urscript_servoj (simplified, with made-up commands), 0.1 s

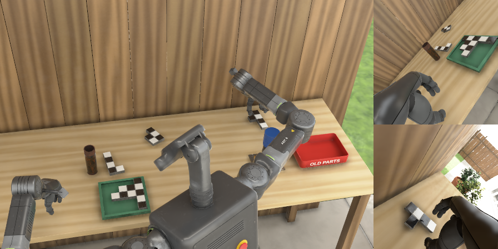R joints 112 81 -97 83 55 -105 101, 411 -662 80, 0 0 -100, -29 -96 0, 52, tips 15 13 124, 24 80 125, 6 81 125, -10 40 66, -21 39 59. L joints 94 70 -69 110 100 -69 -10, 479 259 113, 0 0 -100, -64 77 0, 37, tips 15 -20 125, 23 -73 125, 7 -72 125, -10 -40 66, -21 -39 59. Torso joints 180. Base. Camera -626 690 1420, 56 -51 -65, -66 -75 2
right: servoj([1.9528, 1.4204, -1.6888, 1.4437, 0.9592, -1.8391, 1.7655])
right: rq_move(116)
right: set_thumb([0.015, 0.013, 0.124])
right: set_index([0.024, 0.080, 0.125])
right: set_middle([0.006, 0.081, 0.125])
right: set_ring([-0.010, 0.040, 0.066])
right: set_little([-0.021, 0.039, 0.059])
left: servoj([1.6403, 1.2198, -1.2116, 1.9221, 1.7474, -1.1959, -0.1768])
left: rq_move(157)
left: set_thumb([0.015, -0.020, 0.125])
left: set_index([0.023, -0.073, 0.125])
left: set_middle([0.007, -0.072, 0.125])
left: set_ring([-0.010, -0.040, 0.066])
left: set_little([-0.021, -0.039, 0.059])
set_torso([0.180])
set_base([0.000, 0.000, 0.0000])

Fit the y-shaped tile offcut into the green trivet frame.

right: servoj([1.8974, 1.3973, -1.7010, 1.3350, 0.9668, -1.7980, 1.8293])
right: set_index([0.023, 0.080, 0.125])
right: set_little([-0.021, 0.040, 0.059])
left: servoj([1.6397, 1.2206, -1.2113, 1.9212, 1.7483, -1.1961, -0.1793])
left: rq_move(158)
left: set_index([0.023, -0.072, 0.125])
set_base([0.000, 0.000, 0.0001])
